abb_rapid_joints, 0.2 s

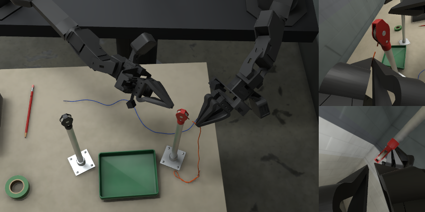R joints 44 49 45 -39 -14 -15, 591 82 314, 60 79 12, -41 44 -80, 12. L joints 22 24 76 49 30 78, 617 162 264, 59 -65 -47, -75 -24 -61, 2. Camera 1031 22 1178, -45 4 -89, 1 100 4
T_ROB_R: MoveAbsJ [43.8,49.5,44.6,-38.9,-14.4,-14.9], vmax, fine, tool0;
T_ROB_R: g_MoveTo 12.0;
T_ROB_L: MoveAbsJ [21.9,23.6,76.2,49.4,30.5,78.0], vmax, fine, tool0;
T_ROB_L: g_MoveTo 1.6;

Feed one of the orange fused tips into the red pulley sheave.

T_ROB_L: g_MoveTo 1.4;
